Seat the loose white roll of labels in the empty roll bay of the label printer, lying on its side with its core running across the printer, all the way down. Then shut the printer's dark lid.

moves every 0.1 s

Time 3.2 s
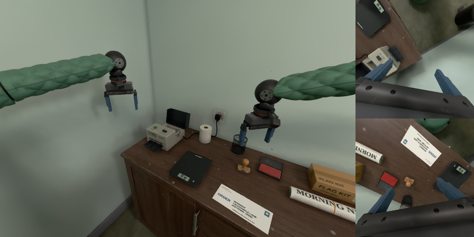C528 R581595376500600500402500481110e666494293 L436575416500600500402500481110e354536319

R499498499 L499499498
R497498505501501500500 L501497500500501498500
R493499515503502500500 L503496503499504495500
R488499527505504500500 L506494506499507491500
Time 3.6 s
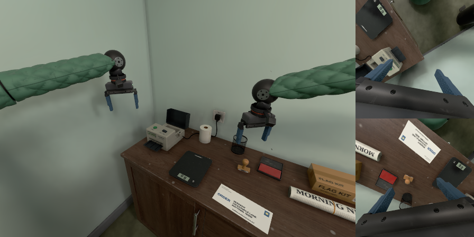C528 R579595381500600502401500483110e664493296 L437574417505600499401505485110e354537320

R484499538507506500500 L508493508498509488500
R481498545508507500500 L510491509498510486500
R480498546508506500500 L511491509498510485500
R480498547509506500500 L512490508498510485500
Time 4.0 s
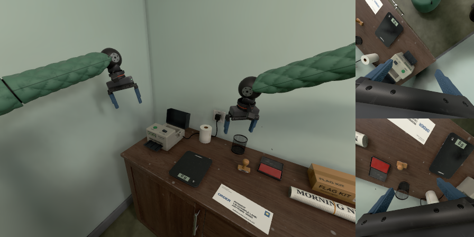C528 R571596401501599513400502493110e652487308 L442571421525596493403525500110e356542322

R481498548510507500500 L512489508498511485500
R481498547509507500500e470505538 L512489508498511485500
R481497547509507500500e474513538 L511489508498510485500
R481498548509507500500e477519539 L511490509498510485500
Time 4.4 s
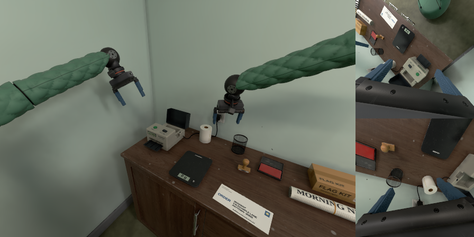C528 R563595422504597525400503504110e641487322 L447566426545588484413547514110e361548326

R481497547509507500500e476519538 L510489508498511486500
R481498547509507500500e471516537 L511489508497511486500
R481498548510507500500e472521537 L510488508497511485500
R482499546510507500500e470520535 L509490507498510485500
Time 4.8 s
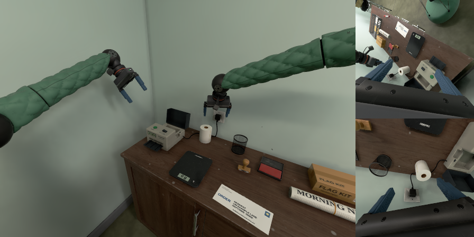C528 R555596444507593537401502515110e631493334 L452562430559575472429565525110e369553332

R483499545509507500500e464514533 L510489507498510486500
R484498538508505500500e467514530 L508490505498509488500
R487498528506504500500e479521525 L506492503499507491500
R493498516504503499500e488522519 L503494501500504494500
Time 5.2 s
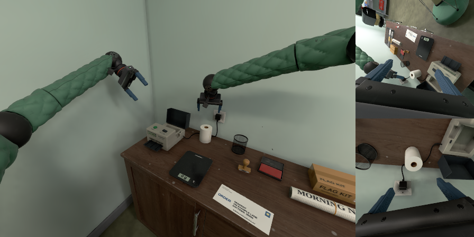C528 R549597458510589544402500522110e622498344 L455560432566565463443576531110e377556336

R498498506e492514512
hold
L499498498
hold
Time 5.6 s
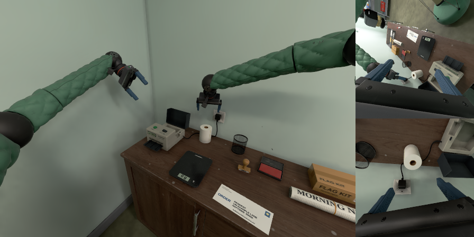C528 R548596460511588545403500523110e621500345 L456559433567564462445577532110e378557337

hold
R499498499
R499497498 L499498498
hold
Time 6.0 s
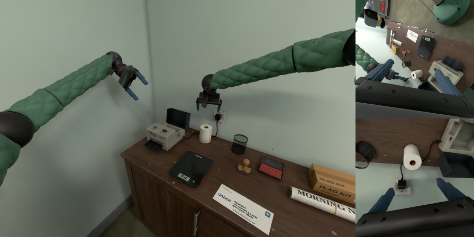C528 R548596460511588545403500523110e621500345 L456559433567564462445577531110e378557337

hold
L498498498
hold
L499499498
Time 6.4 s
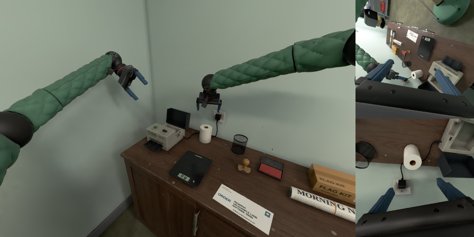C528 R548596460511588545403500523110e621500345 L455559433567564462445577531110e378557337

R499503498e493512508 L500503498e512504506
R500510498e493520508 L499511498e512511506
R500518499e493527508 L499518499e512520506
R499523499e492529509 L499523499e512524506
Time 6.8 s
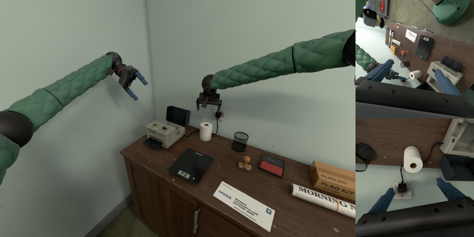C528 R548597460511588545403500523110e621499345 L456559433567564462445577531110e378555337

R499524499e492529509 L499524499e511525506
R499521499e493528508 L499522498e511523506
R499517498e493527507 L499518497e511521506
R499517498e493527507 L499518498e511521506
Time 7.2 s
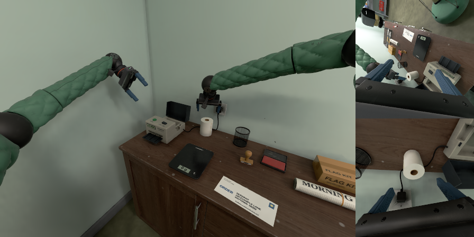C528 R548598460511588546403500523110e621499345 L456560433567564462445577531110e378556337

R500519498e493528508 L499519498e512523506
R500519499e493527508 L500518498e512522506
R499514499e493524507 L500514499e512518506
R499508498e494521506 L499509499e512514506
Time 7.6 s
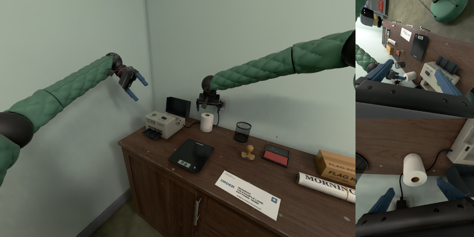C528 R548597460511588545403500523110e621499346 L456560433567564462445577531110e378556337

Re493513506 L499502498
hold
hold
R499499499
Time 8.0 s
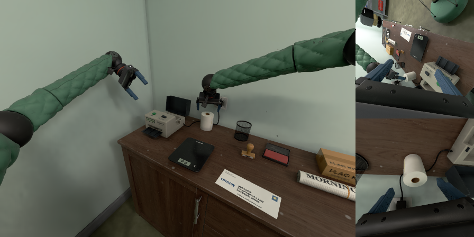C528 R548596460511588546403500523110e621499345 L456558433567564462445577532110e378556337

hold
R500502501
R501508503
R501517507
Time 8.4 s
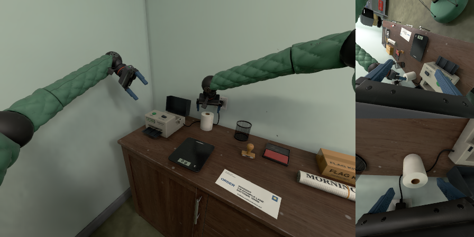C528 R548599461511588545403500523110e620501346 L456559433567564462445577531110e378556337

R501525511501499501500
R502528514
R503527513500500500500
R502522511
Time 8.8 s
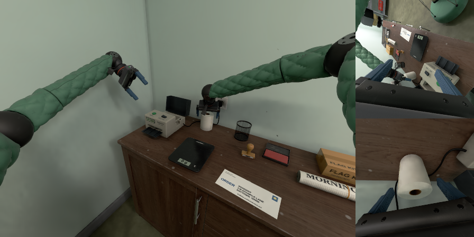C528 R550612467510588545403500523110e617507351 L456559433567564462445577531110e378556337

R501516508
R501511504
R501503501
hold
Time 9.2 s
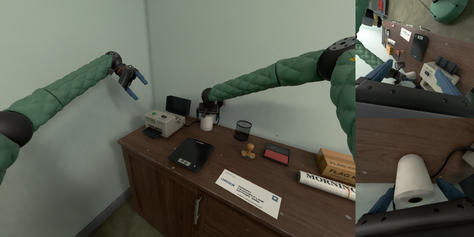C528 R550616470510588546403500523110e616511353 L456559433567564462445577531110e378556337

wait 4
R499498498
hold
hold
R500498499500500500460
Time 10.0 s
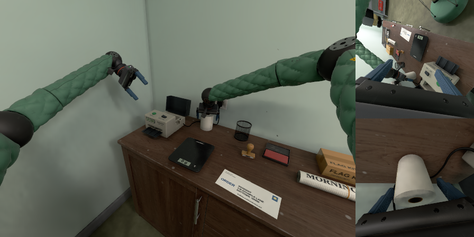C528 R550616470510588546403500523110e616511353 L456559433567564462445577531110e378556337

R500498499500500500460
R499498498500500500460
R499498498500500500460
R499498499500500500460
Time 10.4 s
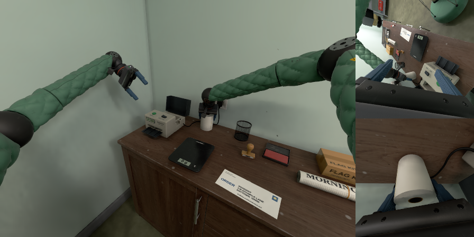C528 R550616469510588546403500523080e616511353 L456559433567564462445577531110e378556337

R499498499500500500490
R499496499501500500490
R499488499501499500490
R499477499501498500500
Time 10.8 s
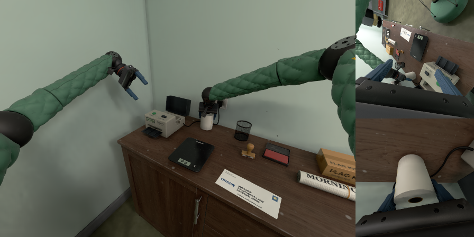C528 R550614470510588546402499522080e616510353 L456559433567564462445577531110e378556337

R498463499504493502500
R497452499507488503500
R496448499508486503500
R493450498508485503500
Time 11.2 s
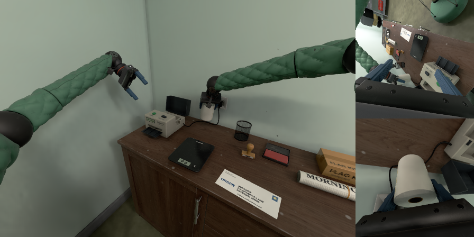C528 R549595470497583555400494504080e624505346 L455558433567564462445577532110e378556337

R487453494509485504500e517503491
R478457488509484504500
R469468482508485503500
R462477477508485504500
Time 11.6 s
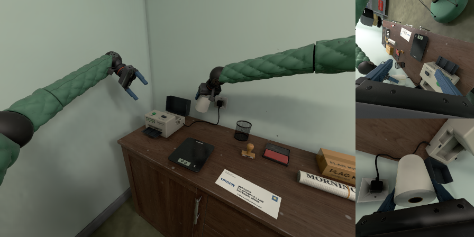C528 R538579464479575563403490479080e632503339 L455559433567564462445577531110e378556337

R458486474508485504500 L498498498
R457491473509485504500
R457494472509485504500e498510507
R458495471508484504500e498513509 L500499498
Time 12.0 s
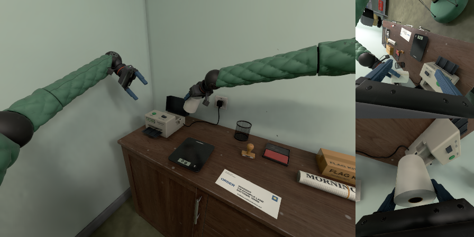C528 R520576453460565565411489456080e635503338 L455559433567564462445577531110e378556337

R457495471508484503500e495512510 L502500498
R456494471509485503500 L504502497
R457495471508485504500 L505504495
R458496471508484504500 L507505494
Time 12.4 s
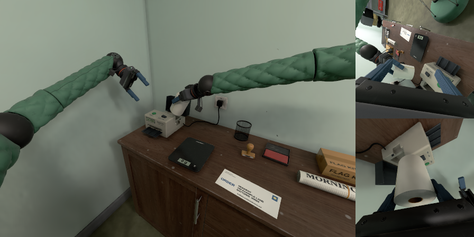C528 R501574441442554561424491436080e635507340 L458560432567564462445577531110e378557337

R456495471508484504500 L509507493499500500500
R457495470508485504500 L510507493
R458495471508485504500 L510507493
R460496472508485504500 L509506494
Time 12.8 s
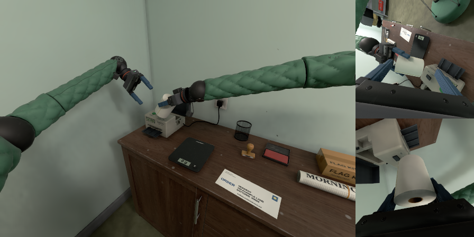C528 R482572429426544551442496419080e633512344 L462564430567563462445577531110e377560337

R469496478507489503500 L506504495
R479496484505492502500 L504502496
R487497490502495501500 L502501497
R493498494501498501500
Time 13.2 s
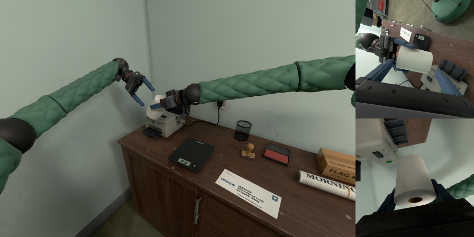C528 R474571423420539546451500413080e630516348 L464566429567563462445577531110e377562337

Le507498503
R499499498
L500498498
hold
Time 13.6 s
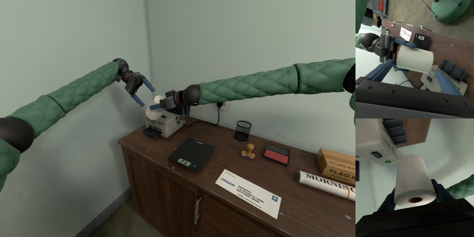C528 R474572423420539546451500413080e631518348 L464566429567563462445577531110e377561337

hold
hold
L499498498
L499497498
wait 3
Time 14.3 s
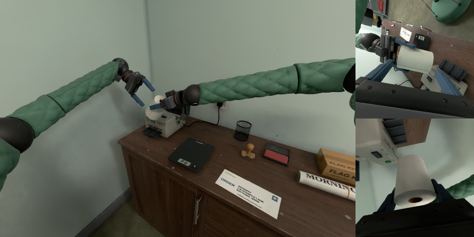C528 R474572423420539546451500413080e631518348 L464566428567563462445577531110e377561337

L505503496
L510508494
L513511492
L513511491
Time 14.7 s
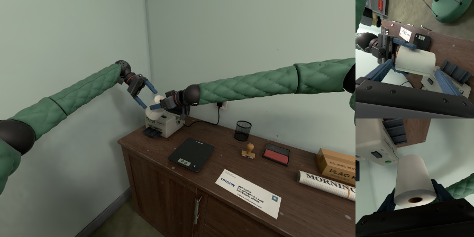C528 R474572423420539546451500413080e631518348 L468569427567563462444577531110e377564336

L512511491
L510509493
L506504495
L502500497
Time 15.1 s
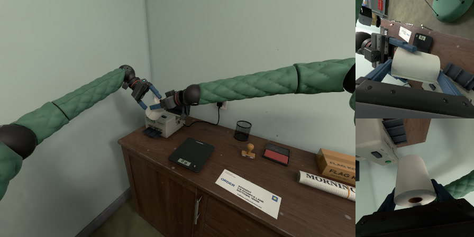C528 R474572423420539546451500413080e631518348 L473573424567563462445577531110e377567336

hold
hold
L499499499500500500460
L499499499500500500460
L499498498500500500460
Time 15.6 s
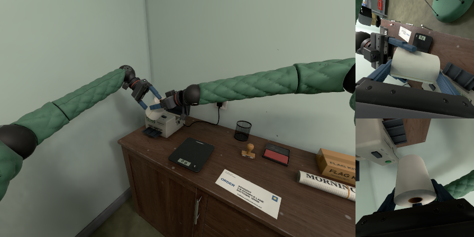C528 R474572423420539546451500413080e631518348 L473574424567563462445577531104e377567336

L499498498500500500460
L499498498501500500490
L499498498500500500490
L500498498500500500490
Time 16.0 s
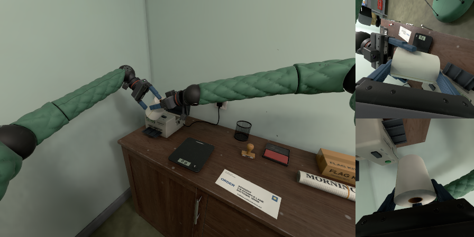C528 R474572423420538545451500413080e631518348 L473574424567563462444577530104e376567336

hold
hold
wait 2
R498499499500500500530
hold
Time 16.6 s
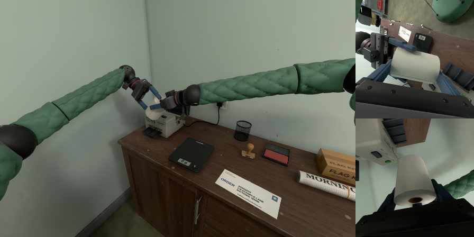C528 R474572423420538545451500413090e631518348 L473574424567564462444577531104e377567336

hold
L499497499500500499500
hold
hold
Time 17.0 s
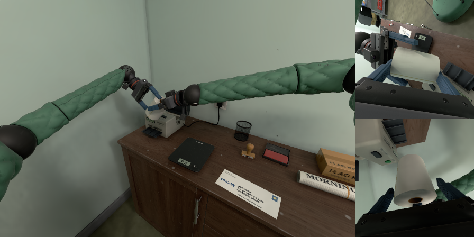C528 R474572423420538545451500413110e631518348 L473574424567563462444577531104e377567336

R503497496 L495495501501500501500
R511493492 L489489504503500502500
R521488486 L486483512506500505500
R529485481 L486478521510499509500
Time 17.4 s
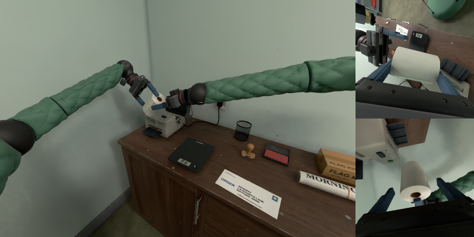C528 R481569419420538545451500413110e636516344 L469569429563570467440571536104e377563336

R536483478 L493479529512499511500
R538484477 L503486533513499512500e536467517
R538486477 L512494535513500512500e543471518
R537488477 L515499535514500512500e544479516
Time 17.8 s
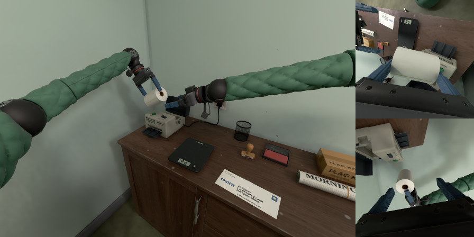C528 R498562410419538546451500413110e648507329 L470565444549585482428551547104e387549342

R536489477 L517505534514499512500e544485515
R533490479 L515509530512499511500e541490512
R530491480 L514511528512499511500e541493513
R525493484 L515515529513499512500e543496513
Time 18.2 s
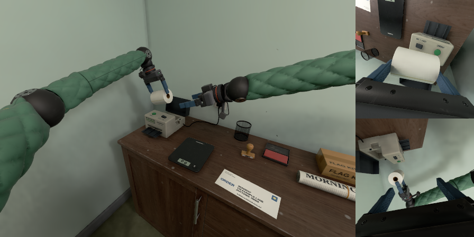C528 R511559402419538546451500413110e656496312 L476570456535593497421532553104e401543346

R519495488 L516518530514499512500e543498512
R509498493 L515520530514500512500e542502510
Re488487503 L513519527513500511500e542504509
Re488490506 L511515521509500508500e538506508
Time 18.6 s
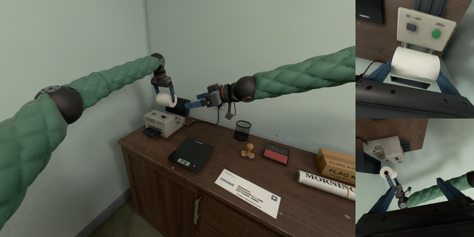C528 R516558399420538545451500413110e656490305 L484580471517597517418504557104e414541349

Re491494506 L507510513505499504500e533507507
Re492495507 L504505506
R499498498e492495507 L502501502
R499498498e492495507 L500498499501500500500
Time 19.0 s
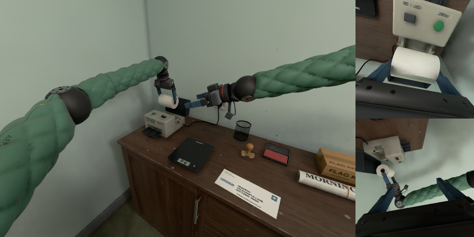C528 R516558399420538545451500413110e656490305 L486583474514597520417501556104e419542350

Re492496507
hold
hold
L500497498
hold
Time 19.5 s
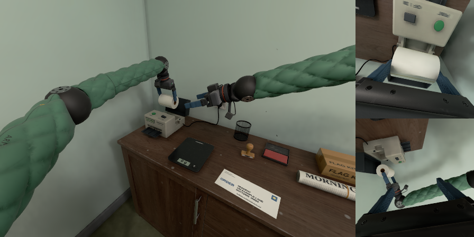C528 R516558399420538545451500413110e656490305 L486583474514597520417500556104e419542350

R498499498
hold
hold
L499498498
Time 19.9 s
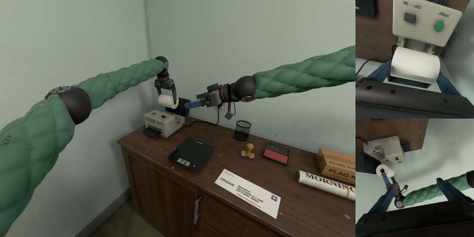C528 R516558399420538545451500413110e656490305 L486583474514597520417500556104e419542350

L499506498
L498516498500501500500
L498527498
L498534498
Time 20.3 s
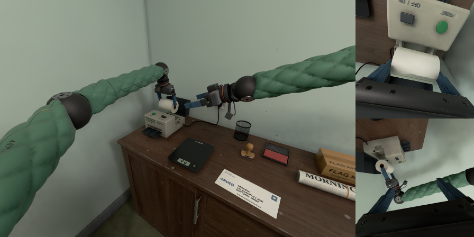C528 R516558399420538545451500413110e656490305 L486593474514597520418500557104e418547351

L499538498e510523503
Re492496507 L499538498
L499531498
L499524498
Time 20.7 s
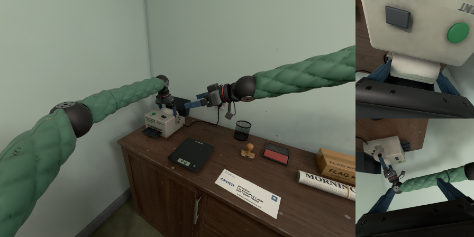C528 R516558399420538545451500413110e656490305 L486609474514597520418500557104e417554351

L499518498
L499512498
R498498498 L499505498
hold
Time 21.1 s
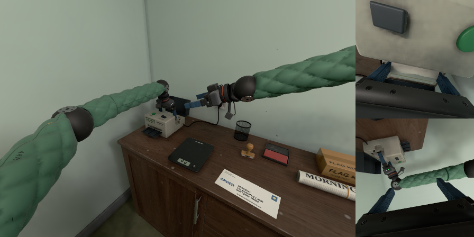C528 R516558399420538545451500413110e656490305 L486614474514597520418500557104e417558351

hold
L499498498500500501500
L499500498500500501510
hold
hold
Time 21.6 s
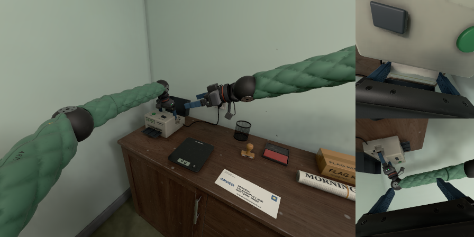C528 R516558399420538545451500413110e656490306 L485614475514597520418500557104e417558351

hold
L500496499
L500486499
L500474498
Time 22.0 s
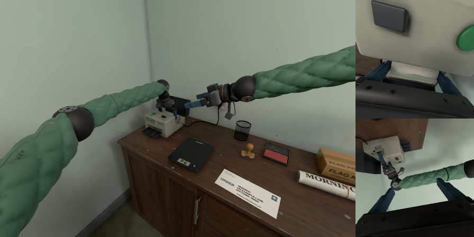C528 R516558399420538545451500413110e656490305 L486613475514597520418500557110e417558351

L499462498503503500500
L500454499505506500500
L502451501508510500500e505480500
Re492495507 L508456503510513500500
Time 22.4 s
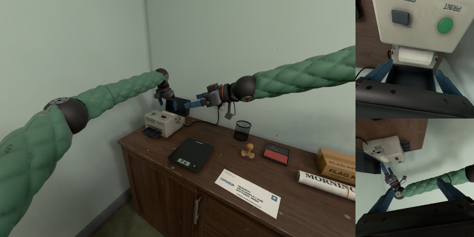C528 R516558399420538545451500413110e656490305 L486598475515596524421497562110e414549350

R499499499 L521466508511515500500
L534482512512515500500
L542497515512515501500
R499499499 L542502515511514500500
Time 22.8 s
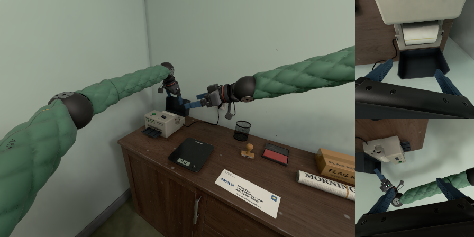C528 R516558400420538545451500413110e656491306 L497586480521591536437484576110e421547352

L543504514512514500500
L541507514512514500500e547515505
Re493497506 L537515515510511500500
R498499498 L531522515507508500500
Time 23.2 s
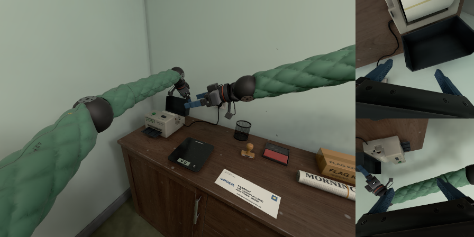C528 R516558399420538545451500413110e656490305 L518591488530584546456470585110e436552353

L520525511504504500500
L509523505
L497508496500499500500
L490495486499500501500
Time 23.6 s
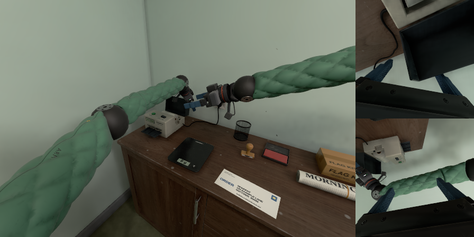C528 R515558399420538545451500413110e656491305 L523600491531583547459467585110e444557353

L483486477496500502500
L479485470493500504500
L477488466492499505500e479491500
Re491493505 L477492465491499505500e479491498
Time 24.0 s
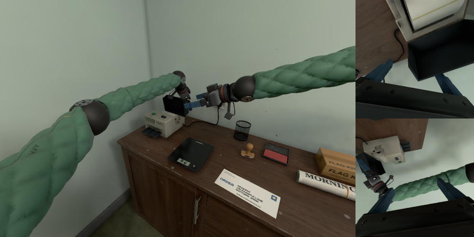C528 R515558399420538545451500413110e656490306 L515595480526588540461471587110e429552353

Re493494506 L476495464491500506500e480494498
R500498499e494495506 L476498464490500506500e482496498
Re493496506 L477506465489500506500e486500498
R499499498 L477512466489500507500
